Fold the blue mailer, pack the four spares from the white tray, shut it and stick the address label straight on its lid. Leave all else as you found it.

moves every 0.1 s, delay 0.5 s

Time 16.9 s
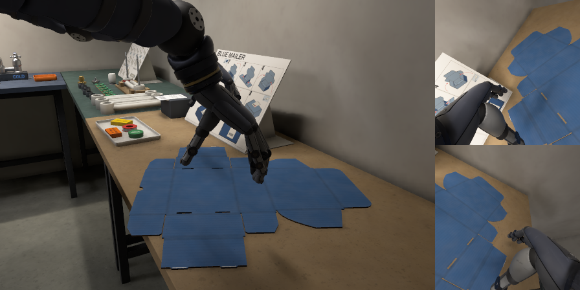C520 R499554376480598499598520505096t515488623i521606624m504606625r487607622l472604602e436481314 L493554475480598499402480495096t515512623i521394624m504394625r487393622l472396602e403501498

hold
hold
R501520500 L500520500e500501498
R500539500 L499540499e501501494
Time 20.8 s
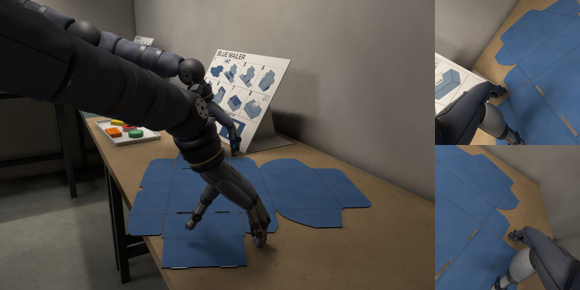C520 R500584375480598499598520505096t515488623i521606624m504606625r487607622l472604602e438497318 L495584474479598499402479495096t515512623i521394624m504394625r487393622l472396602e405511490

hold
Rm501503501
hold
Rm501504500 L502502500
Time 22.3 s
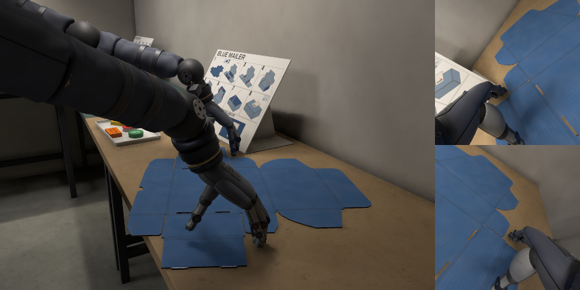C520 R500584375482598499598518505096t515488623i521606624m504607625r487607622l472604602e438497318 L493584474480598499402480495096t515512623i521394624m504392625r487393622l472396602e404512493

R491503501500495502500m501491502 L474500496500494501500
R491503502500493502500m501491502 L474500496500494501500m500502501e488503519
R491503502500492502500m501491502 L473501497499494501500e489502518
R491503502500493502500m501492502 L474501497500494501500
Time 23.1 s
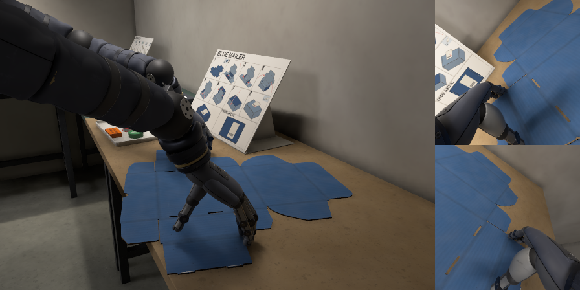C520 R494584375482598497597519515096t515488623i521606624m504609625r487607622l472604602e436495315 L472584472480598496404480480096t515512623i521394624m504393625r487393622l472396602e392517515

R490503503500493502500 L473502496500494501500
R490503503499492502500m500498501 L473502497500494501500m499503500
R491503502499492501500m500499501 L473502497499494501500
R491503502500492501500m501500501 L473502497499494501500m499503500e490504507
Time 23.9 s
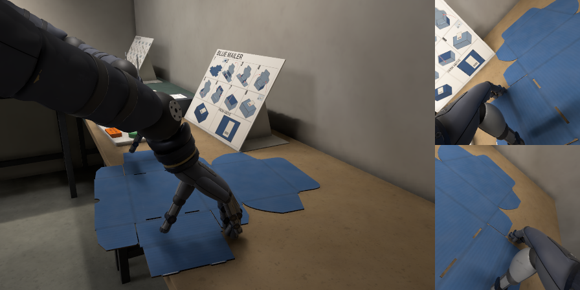C520 R488584377482598492592519535096t515488623i521606624m503604625r487607622l472604602e434494313 L450584468482598492409480463096t515512623i521394624m504393625r487393622l472396602e382523523

Rm502500500 L490501499
Lm500501501
hold
hold
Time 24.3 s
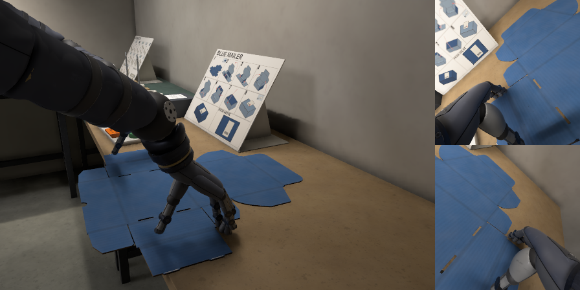C520 R485584378483598491587519545096t515488623i521606624m503605626r487607622l472604602e433493313 L438584466483598491413480455096t515512623i521394624m504394625r487393622l472396602e377526526

R506484505 L501481499500501501500
R516467512 L500463497500503500500e509485506
R529470523499500501500 L492469488500507497500m500499500e506488505
R536487532m499501500 L480489478500511495500e500499500
R539497537499500502500 L475501473500513495500
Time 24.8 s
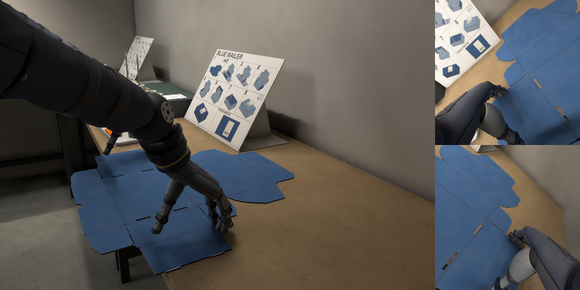C520 R484584378483598491586519547096t515488623i521606624m504606625r487607622l472604602e433493312 L436584466483598491414480453096t515512623i521394624m504395625r487393622l472396602e376526526

R541500537 L475505473500513495500
R541501536499500501500 L475507472500513494500
R540502536 L475507472500513494500
R540501536499500500500 L476506473500513495500e501507492
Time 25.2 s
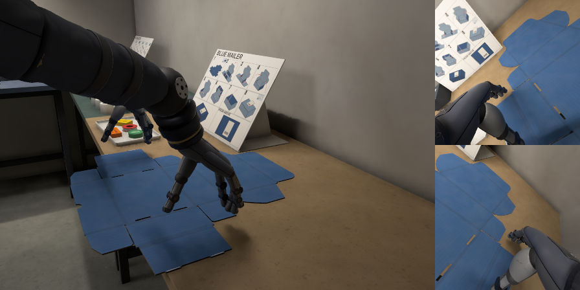C520 R492574385482598490586521547096t515488623i521606624m505606626r487607622l472604602e439494318 L433573463485598492410483459096t515512623i521394624m504395626r487393622l472396602e378523527

R540501536 L477506474501513495500e503506491
R541501536499501500500 L478507474501513494500e502508490
R538502533499501501500 L478507474500513494500e501509489
R523501521 L479506474500513494500e502509488
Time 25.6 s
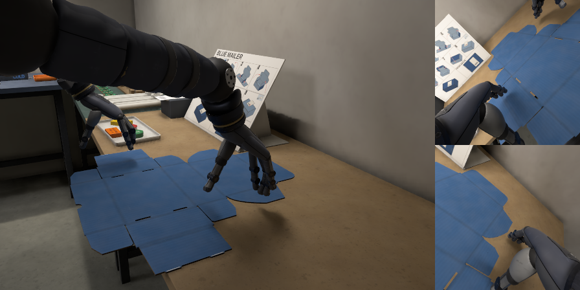C520 R510575401479597489585524547096t515488623i521606624m504606626r487607622l472604602e451501337 L423575451492600495403491477096t515512623i521394624m504394626r487393622l472396602e377528524

R508500507 L480506474500513495500e503508486
L480506473500512495500e503508486
L480506472501512494500e503508485
L481507473501513494500e503508484
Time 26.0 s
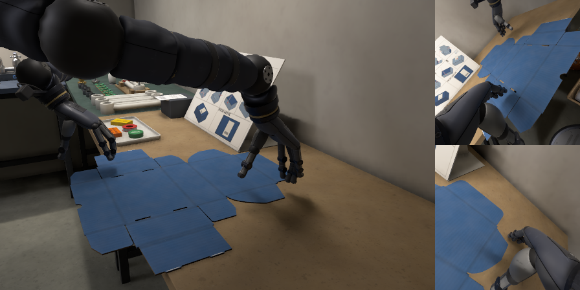C520 R527575417477597488585526546096t515488623i521606624m504606626r487607622l472604602e459504363 L413578439500600497400500496096t515512623i521394624m504394626r487393622l472396602e378531520

L484506476500512495500e498511486
L490504486500508497500e495509492
hold
hold
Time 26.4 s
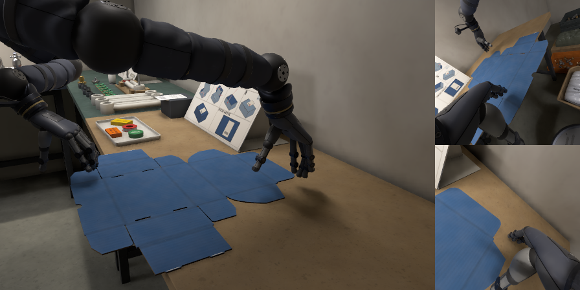C520 R530575420477597487585526546096t515488623i521606624m504606626r487607622l472604602e460504367 L405580428507600497401508515096t515512623i521394624m504394626r487393622l472396602e379534514

L500500500
hold
hold
hold
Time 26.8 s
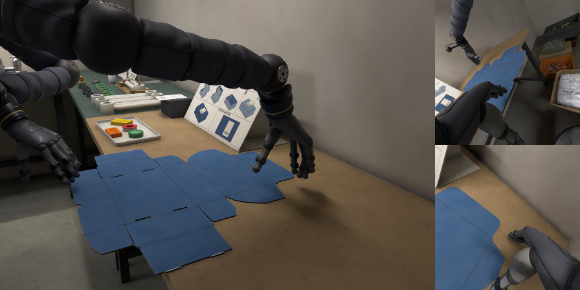C520 R531575420477597487585526546096t515488623i521606624m504606626r487607622l472604602e460504367 L400582420514599497405514529096t515512623i521394624m504394626r487393622l472396602e378537510

L499499500
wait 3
Lt505497501i500498499m500499499
Lt533476502i501491496m500491498r500497499
Lt557446489i503474485m500481496r499488496l498496497
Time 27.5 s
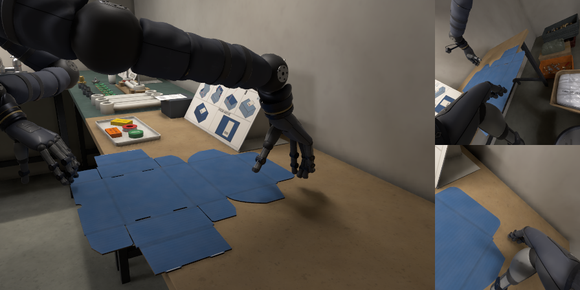C520 R531575420477597487585526546096t515488623i521606624m504606626r487607622l472604602e460504367 L400582420513599496405514529096t515512623i521394624m504394626r487393622l472396602e378537510

Lt553420469i505465476m500467487r497476488l494493495
Lt517411453i505471477m500467483r496472484l491487489
Lt487434461i503484484r497480487l490484486
Lt478464479i501495494m501486489r498490492l493489489
Lt487489494i500497496r499495494
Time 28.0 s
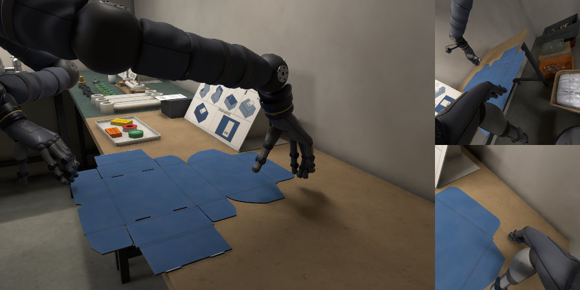C520 R531575420477597487585526546096t515488623i521606624m504606626r487607622l472604602e460504367 L400582420513599496405514529091t548491624i522386621m504385624r487389620l472395602e378537510

Lt492495499m500496495r499496495l499497496
Rt505503501i500502499 Lr499495494l499495494
Rt533524502i501509496m500508498r500503499 Ll499495494
Rt557554489i503526485m500519495r499512496l498504497 Lt499499499
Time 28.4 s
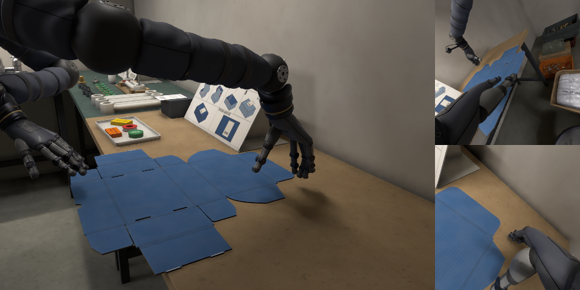C520 R531575420477597487585526546096t515488623i521606624m504606626r487607622l472604602e460504367 L400582420513599496405514529032t563401577i526359600m504351607r483361604l462382591e378537510

Rt553580469i505535476m500533487r497525488l494507495
Rt517589453i505529477m500537480r496528484l491513489
Rt488566461i503516484m500521487r497520486l490516486
Rt478536479i501505494m500511491r498510491l493511489
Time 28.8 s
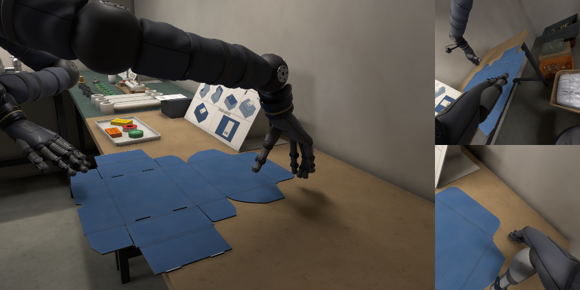C520 R531575420477597487585526546096t525493625i521606624m504608625r487607621l472604602e460504367 L400582420513599496405514529029t556397576i526359601m504347602r482356598l461380588e378537510

Rt489510495i500499500m501502497r499504496l496508492
Rt496502500i499484510m501492505r500498501l499501498
Rt502498502i498461512m501467514r501480511l501493505
Rt502497503i497449504m500449509r503456512l504473510
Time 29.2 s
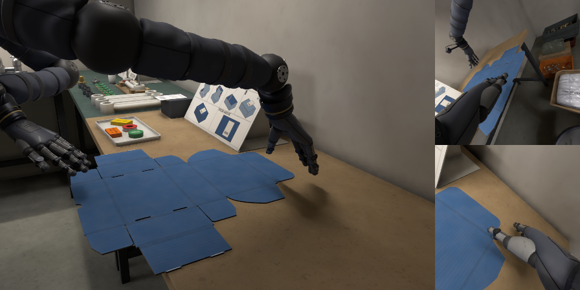C520 R531575420477597487585526546040t573590581i526641601m504648608r484637606l464615595e460504367 L400582420513599496405514529028t556396575i526359600m504347602r482355597l461379588e378537510

Ri498460494m500449499r503448501l506459503
Rt501498502i499480493m500469494r502460492l506460493
Rt502498500i500493496
Rt502498500i500497498m500495498l501492495
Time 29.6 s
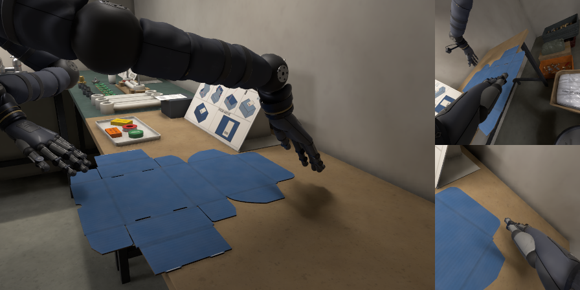C520 R531575420477597487585526546015t561600577i525622612m505637613r483634607l461617592e460504367 L400582420513599496405514529028t556396575i526359600m504347602r482355597l461379588e378537510

Rm500497498l500498498
Rt524469511
Rt526463512
Rt524461510
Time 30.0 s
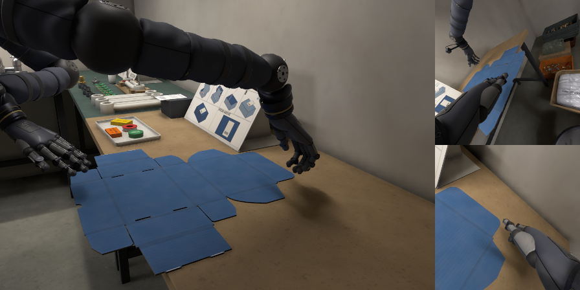C520 R531575420477597487585526546000t563597580i523582606m505587613r486580607l468571593e460504367 L400582420513599496405514529028t556396575i526359600m504347602r482355597l461379588e378537510

Rt515459505
Rt512459501
Rt509458498
Rt504459494
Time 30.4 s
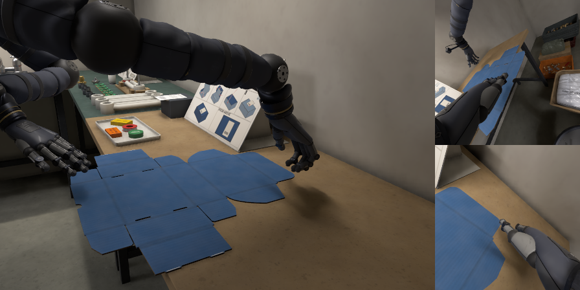C520 R531575420477597487585526546000t582575588i523581605m505584611r487579606l468569591e460504367 L400582420513599496405514529028t556396575i526359600m504347602r482355597l461379588e378537510

Rt497460494
Rt492461494
Rt493474495
Rt492485500
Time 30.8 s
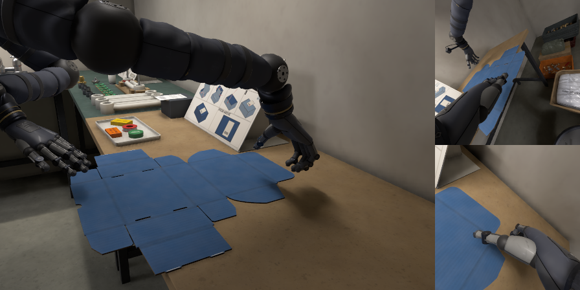C520 R531575420477597487585526546042t599526592i523581605m505584611r487579606l468569591e460504367 L400582420513599496405514529028t556396575i526359600m504347602r482355597l461379588e378537510

Rt485489507
Rt482493512
R500505501t482495512 L500510500e489508501
R500516501t480496511 L499528500e475518502
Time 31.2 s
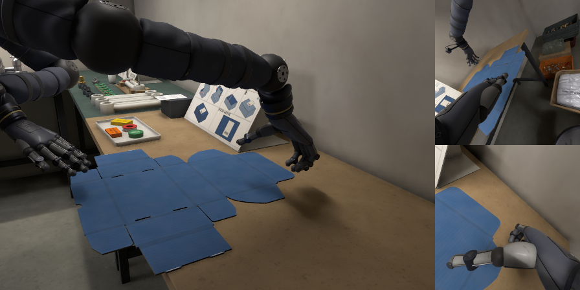C520 R531575420477597487585526546085t595482587i523581605m505584611r487579606l468569591e460504367 L400582420513599496405514529028t556396575i526359600m504347602r482355597l461379588e378537510

R499524501t481496508 L498535501e469522502
R499526502t480496507 L499528501e476516501
R500520501t479497506 L500519501e487508500
Rt475499506 L500516500e494503499
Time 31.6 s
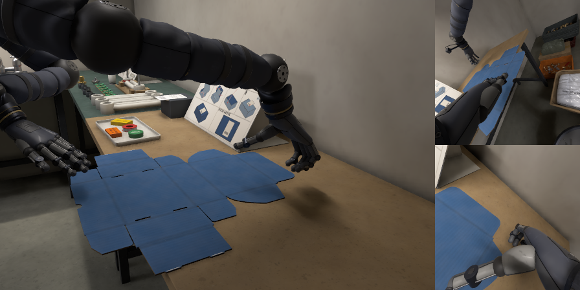C520 R531576420478597487585526546095t576472598i523581605m505584611r487579606l468569591e460504367 L400584420513599496405514529028t556396575i526359600m504347602r482355597l461379588e377539510

Rt476500505 L499512500
Rt476501503 L500506500i501497496m501501502
R496500498t482501501 L500502500m501501502
R490500495
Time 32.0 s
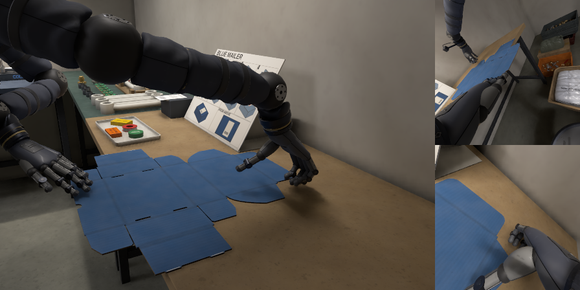C520 R530586421477597487585526546096t552468609i523581605m505584611r487579606l468569591e458509372 L399596420513599496405514529028t556396575i526359600m504347602r482355597l461379588e367545510

R485500491
R483499490t499500500
R485495492
R490489495
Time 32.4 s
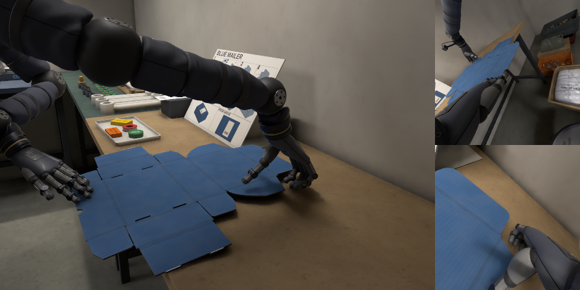C520 R530586420478597487585526546096t522469614i523581605m505584611r487579606l468569591e458509371 L399599420514599496405514529029t556396575i526359600m504346601r482355597l461379588e366546510

R495489498
hold
hold
hold
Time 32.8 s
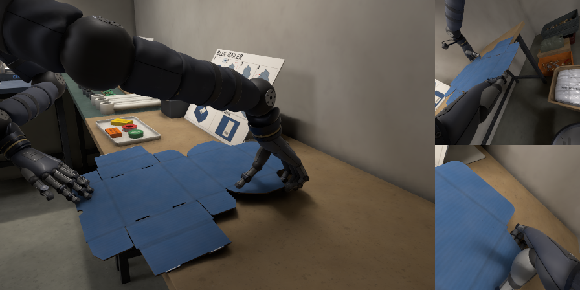C520 R524586417478597487585526546096t517469614i523581605m505584611r486579606l468569591e457508360 L399599420514599496405514529029t556396575i527359600m504346602r482355597l461379588e366546510

L505483498500494500500
L512468497500489500500e508502488
L524472497500487500500m500500499e512500485
L534486500500487500500e512500485
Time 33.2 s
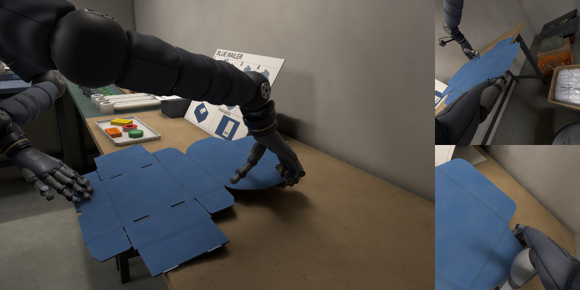C520 R522583416478597487585526546096t517469614i523581605m505584611r486579606l468569591e457507357 L399599420513599496405514529029t556396575i527359600m505347602r482355597l461379588e366546510

L540494502500487500500e512500484
L542497502500486500500e512499483
L543498502500486500500e513498482
L541500502500487500500e512498482
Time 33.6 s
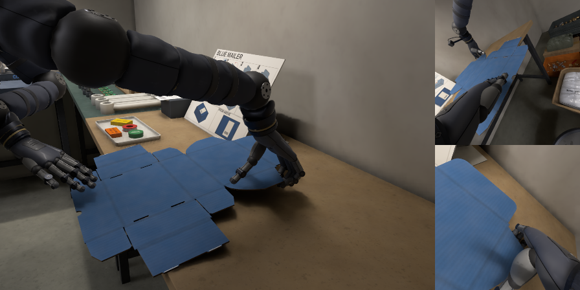C520 R522583416477597487585526546096t517469614i523581605m505584611r486579606l468569591e457507358 L405590419514599498402514517028t556396575i527359600m505347603r482355597l461379588e369546506

L533508502500490499500e508499485
R500499500 L522517502500493499500
L511522501
R498496500 L503521500
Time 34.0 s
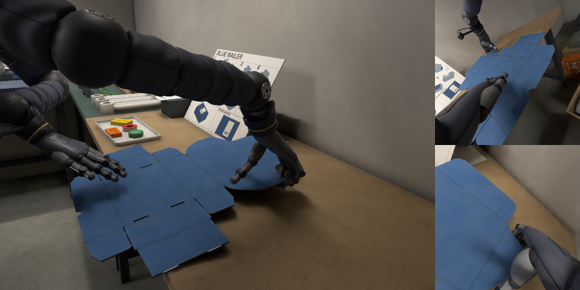C520 R522583416477597487585526546096t517469614i523581605m505584611r486579606l468569591e457507358 L423588420513599500401513496029t556396575i527359600m505347602r482355597l461379588e374546499

R494482497499500503500 L499514500m500501502
R490466494497500506500 Lm500501502
R486458492496500507500 Lm500501502
R482459491497500506500
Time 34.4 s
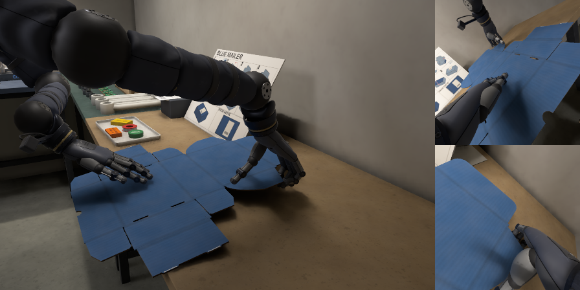C520 R522583416477597487585526546096t517469614i523581605m505584611r486579606l468569591e457507358 L433594421513599502402513486029t556396575i527359600m505347601r482355597l461379588e376546494

R480462489498499504500 Li501499498m500503504
R478465488 Li501499497m500504505r500501501
R474468486 Li501499497m500504506
R471471485500500501500 Li501499497m500505506r501501502
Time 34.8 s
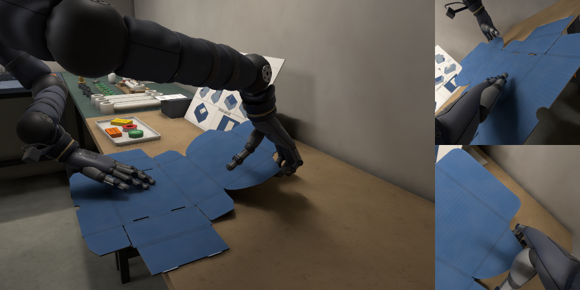C520 R518571414471594484583533545096t517469614i523582605m505584611r486579606l468569591e458501353 L433597421516599502402516486031t556396575i526357598m504344599r482355597l461379588e375547493

R469474484 Li501499497m500504505
R468478483e485485470 Li501499496
R466482482 Li501498495r500501501
R464486481 Li501498495m500504505r499500500
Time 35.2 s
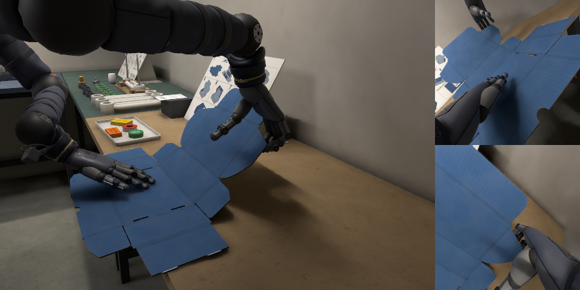C520 R508556408469593482582536545096t517469614i523582605m505584611r486579606l468569591e455494342 L433597421516599502402516486031t556396575i526357598m504344599r482355597l461379588e375547493

R463490480 Li499500500m500505505r499500500
R462494480 Li499500502r500501501
R462500480 Lm499505506l500501500
R462504480 Li500501503m499506507
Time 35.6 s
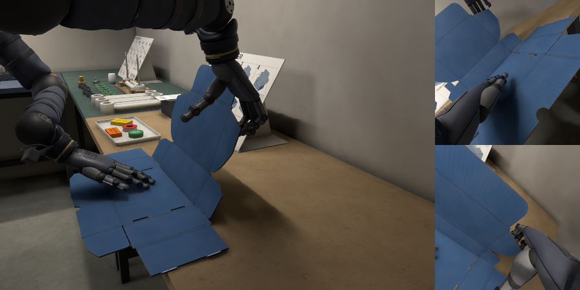C520 R494546401468593482582536544096t517469614i523582605m505584611r486579606l468569591e449489329 L433597421516599502402516486031t556396575i527356595m505344599r483355597l460379588e375547493

R463509481 Lm498507507
R464513481 Ll499496495
R465517481 Li500500499m498507507
R467520482i500499500 Lm498507508
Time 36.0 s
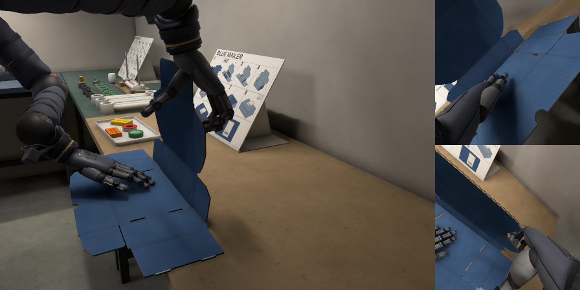C520 R478543392468593482582536545096t517469614i523582605m505584611r486579606l468569591e439486317 L433597421516599502402516486031t556396575i527355595m505345600r482355597l461379588e375547493

R469524483 Li500500499
R472525485 Li500500501
R483517491
R497504498 Lm498507508
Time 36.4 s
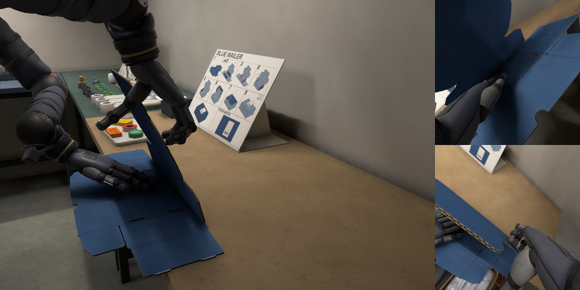C520 R463548384468593482582537545096t517469614i523581605m505584611r486579606l468569591e428483307 L433597421516599502402516486030t556396575i527356597m505346601r482355598l461380589e375547493

R514488508 Li500500499m498507508
R528476515 Li500499498
R536473519
R539477521 Li500499498
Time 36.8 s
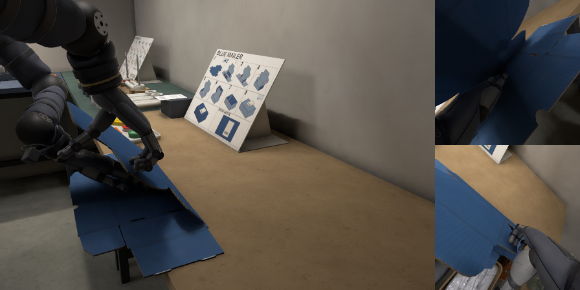C520 R451557378468593482582537545096t517469614i523580605m505584611r486579606l468569591e420480302 L433597421516599502402516486031t556396575i527356596m505346601r482355598l460379588e375547493

R541482522 Lm497507507
R542487521e530506524 Li500499498
R544493518e528503525
R547497515 Lm498507506
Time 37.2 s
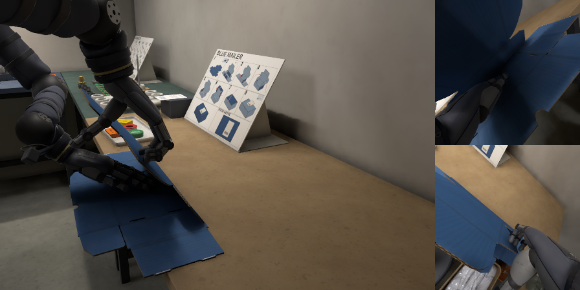C520 R461549383468593482582537545096t517469614i523580605m505584611r486579606l468569591e426482306 L433597421516599502402516486030t556396575i526357598m505346602r482355598l460379588e375547493

R547503513 Li501498497
R546507509 Li501498496
R540509495
R534508481 Li501498496m498506506
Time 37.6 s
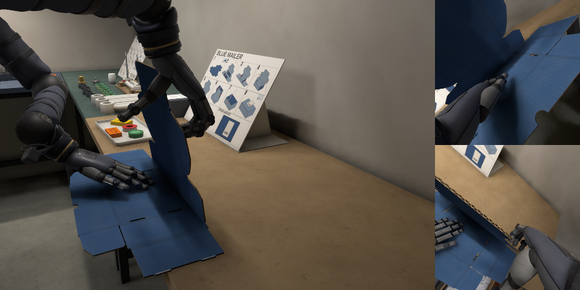C520 R479543391467593482581537545096t517469614i523580605m505584611r486579606l468569591e439485317 L433597420516599502402516486029t556396575i526358599m504347602r483355598l460379588e375547493

R531507473 Li501498495
R529506474
R518504485 Li500497494m497506507
R506501496 Li499500500
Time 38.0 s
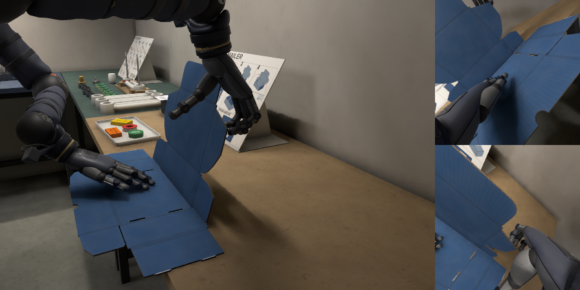C520 R498545394467593482581538545096t517469614i523580605m505584611r486579606l468569591e447488327 L434597421516599502402516486029t556396575i527358599m505347602r483355598l460379588e375547493

Li499500502
Lm498507508
R500500499500500499500 Li500501502l500501500
R500499497504499494500
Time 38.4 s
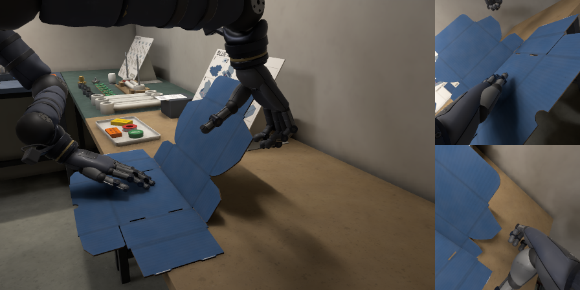C520 R509548385467593482581537545096t517469614i523580605m505584611r486579606l468569591e448489327 L434597420516599502402516486030t556396575i527356594m504346601r482355598l460379588e375547493

R499497494508498489500 Lm498508508
R497496492509497487500 Ll499496495
R497496492509496486500
R498496493510496486500
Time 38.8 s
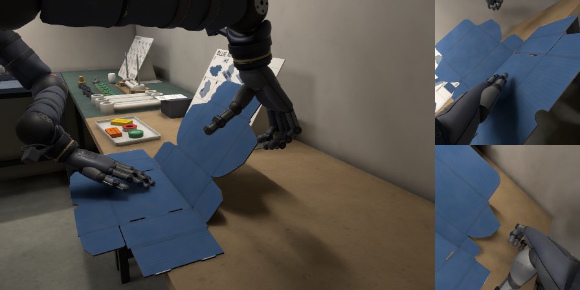C520 R509548385468593482582537545096t517469614i523580605m505584611r486579606l468569591e448489327 L433597420516599502402516486031t556396575i527356596m504346601r483355598l460379588e375547493

R498496494510496486500
R498497493510497487500
R497498493509497487500
R498498492509497486500
